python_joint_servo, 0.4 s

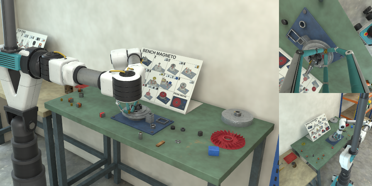R joints 91 98 -85 133 -97 82 112, 357 -373 69, 22 -3 -97, -21 97 -8, 17, tips 0 -15 199, 13 7 199, -12 8 200. Torso joints 313. Base. Camera -921 -1222 791, 79 49 -38, 53 -85 1
arm.servo_j([1.588, 1.716, -1.480, 2.317, -1.696, 1.430, 1.960])
arm.gripper.move(0.017)
arm.move_thumb(0.000, -0.015, 0.199)
arm.move_index(0.013, 0.007, 0.199)
arm.move_middle(-0.012, 0.008, 0.200)
torso.move(0.313)
base.move(0.000, 0.000, 0.000)

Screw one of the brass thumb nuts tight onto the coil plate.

arm.servo_j([1.597, 1.714, -1.496, 2.317, -1.703, 1.428, 0.992])
arm.move_thumb(0.000, -0.014, 0.199)
arm.move_middle(-0.012, 0.009, 0.199)
torso.move(0.315)
